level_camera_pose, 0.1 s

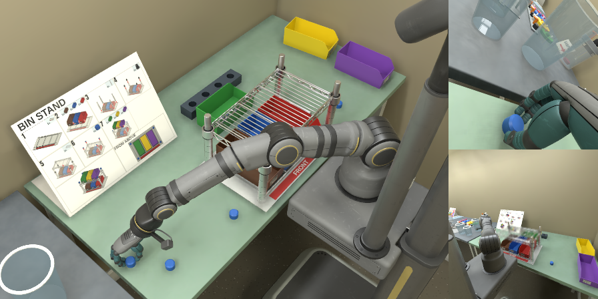R -238 1127 629, 0 100 0, -95 0 -32, 23, tips 13 19 105, 18 56 105, 4 53 106. Base. Camera 1146, 1 74 67, 100 -1 0
R440782407500600500405500468023t500500500i500500500m500500500 B500500500

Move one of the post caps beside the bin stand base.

R440782407500600500405500468005t501516497i499491497m500498498
